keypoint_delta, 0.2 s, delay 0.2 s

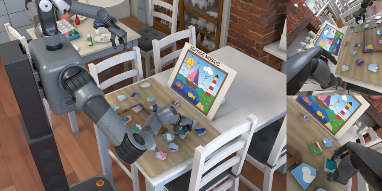R 133 1111 1184, 1 100 1, 79 -2 61, 23, tips 17 18 123, 26 71 125, 6 44 67, -13 42 59. L -184 885 1684, -1 100 0, -96 0 29, 26, tips 17 -17 124, 26 -75 125, 6 -43 75, -13 -40 66. Base. Camera 1903, -3 59 80, 100 6 0

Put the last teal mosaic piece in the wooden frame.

R430499548520499500469500502t501507499i500494499m500500499r500500501 L500500500496500502504500499t500500500i500501500m500500500r500500500 B500500500
